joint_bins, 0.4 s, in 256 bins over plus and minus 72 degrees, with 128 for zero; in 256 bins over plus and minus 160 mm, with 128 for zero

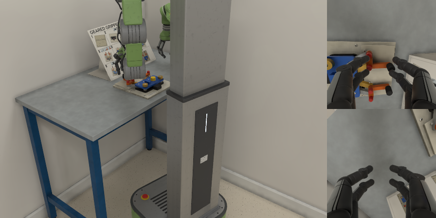R joints 12 -32 69 66 134 130 50, 423 -269 91, 0 1 -100, 33 95 1, 37, tips 18 -26 147, 18 26 147, -18 26 146, -18 -26 147. L joints -29 -12 9 118 119 143 -16, 363 67 76, 11 3 -99, 97 23 12, 52, tips 19 32 146, 18 -36 149, -18 -38 148, -18 27 147. Torso joints 826. Base. Camera -1075 956 776, 69 -55 -48, -62 -78 -1

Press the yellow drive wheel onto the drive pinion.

128 129 128 127 128 128 128 74 128 128 128 128 128 128 128 128 128 128 128 128 114 132 132 122 118 144 134 98 128 128 128 128 131 126 128 133 127 128 131 128 128 128 128 128
